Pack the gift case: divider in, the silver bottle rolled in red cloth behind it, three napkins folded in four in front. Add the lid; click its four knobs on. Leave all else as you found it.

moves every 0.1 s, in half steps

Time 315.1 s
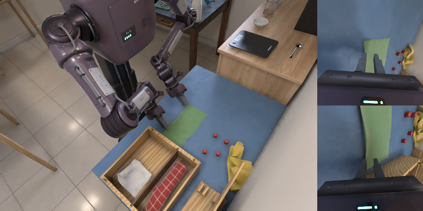C553 R487718376546579459560439449018e456622331 L516718409546579460560439448018e523640498

R495462515505492511504 L509462522507500508504
R509462511507486517500e459502480 L531464524512500513500
R519462510509484522506e462508485 L547466524514500518506
R520468507508484520500e465514495 L546472522513500516500e532436552
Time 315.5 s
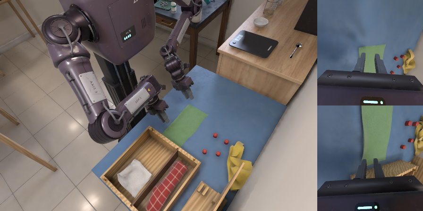C553 R489708379537587469574452453020e447624327 L523709414537587468566451443024e531630505

R513474506505486517500e475516502 L534476521512500513500e504454548
R510478503504490516500e486516508 L528478517510500513500e489466541
R510480504506490515500 L528480515509500511500e478480535
R515482505506486515500e522488500 L529484514511500511500e464504523
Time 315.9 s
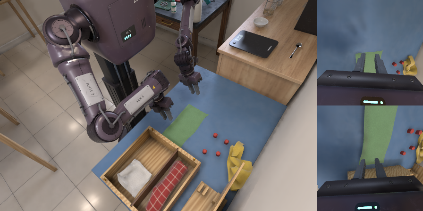C553 R492704380529593476583464458024e444627328 L531705418529592475570462440024e530622515

R517484504505484513500e535474495 L529486512509498511500e444530510
R519488505505482513503e538468493 L534490514510496513503e422556493
R522494511506476515500e540462492 L538496515512494513500e416576467
R525498514507472517500e541458494 L538498513512492513500e426582439
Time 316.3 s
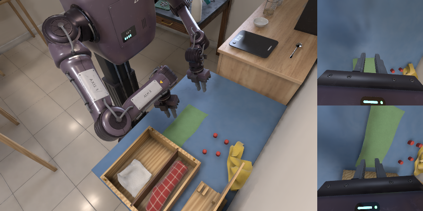C553 R497702382521596484593475472024e452620326 L539703421521596483575473440025e515632514

R526500511507472517500e540458497 L537500511512492514500e459574420
R527500508508472514500e535464501 L535498501508494514500e542530433
R525500509508472514500 L534498499508494514500e623474463
R526498511508474514500 L538500508512492513500e637446477
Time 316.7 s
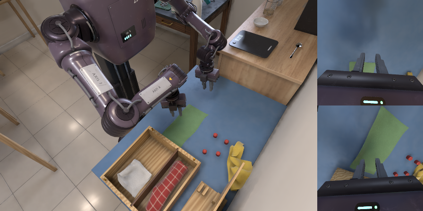C553 R504702384512599493599488492027e460613327 L548702422511599490581485443027e522638502

R526498511506474515500e535474512 L540498514512492514500e613440476
R524498512506472515503e541468516 L538496513510492515503e591444474
R524500512505470513500e536478520 L536494509509490511500e569454474
R525504514504470509500 L535496505507492508504e549466476
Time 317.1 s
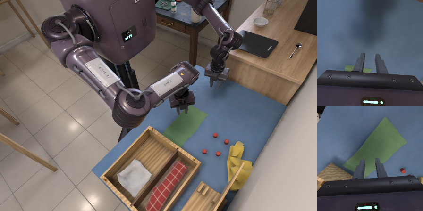C553 R510702387502600499599498514030e468608330 L557702424502600499586497448027e543625498

R529506518504468505500 L534496499505492507500e532478478
R532508521503468501500 L531496496502492504505e523486482
R532512521500468500500 L530496494500492500500e520486485
R531512524500466500500 L529496492500492500500e520484485
